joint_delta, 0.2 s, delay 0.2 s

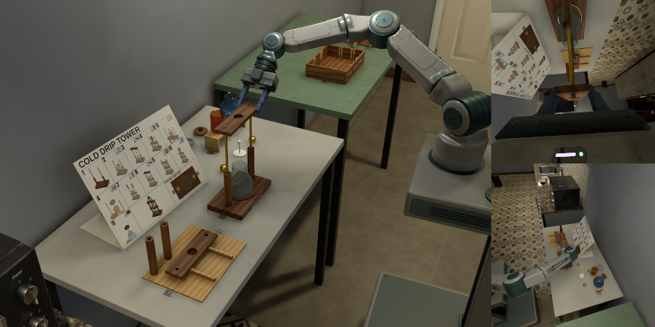R joints 38 66 66 72 -6 59 -81, 699 101 311, 6 78 -62, -100 9 1, 56. Torso joints 596. Base. Camera 90 1550 1167, 33 -76 -56, -92 -39 -1

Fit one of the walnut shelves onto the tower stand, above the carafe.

R501509496506497491493489 B500500500
